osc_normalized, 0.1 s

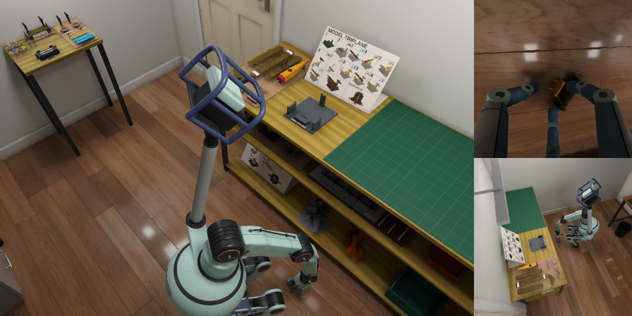R 353 17 56, -11 12 -99, 10 99 11, 49, tips 0 -32 146, 28 16 147, -29 16 146. Base. Camera -75 -577 2016, 14 63 -77, 96 -26 -4

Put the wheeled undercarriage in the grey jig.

[-0.018, 0.007, -0.013, -0.001, -0.028, 0.000, 0.31, 0.000, 0.000, 0.000, 0.000, 0.000, 0.000, 0.000, 0.000, 0.000, 0.000, 0.000, 0.000]
